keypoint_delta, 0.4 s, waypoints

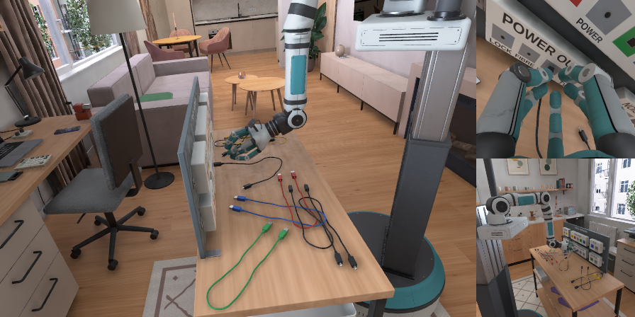R -67 476 922, -91 41 -7, 5 28 96, 24, tips 0 -20 146, 19 -6 146, 12 16 147, -12 16 147, -19 -6 147. Base. Camera 1410, -4 48 87, 100 9 0

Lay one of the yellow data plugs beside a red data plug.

R541485503499499495499501504t500500500i500500500m500500500r500500500l500500500
